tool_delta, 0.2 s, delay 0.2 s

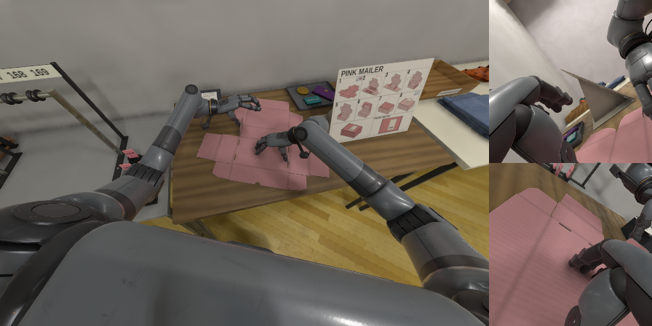R 115 577 406, -5 100 2, -94 -6 34, 96, tips 16 -20 119, 29 106 123, 6 110 124, -18 107 121. L 16 489 551, 71 69 11, -68 72 -11, 96, tips 17 14 121, 29 -105 124, 6 -108 125, -18 -108 121. Base. Head 12 58. Camera 1371, 0 85 53, 100 0 0

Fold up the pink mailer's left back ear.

R502497522500503500500t502530507i500500500m500485503 L510497553500500500500t499498501i500498500m500500500r500500500 B500500500
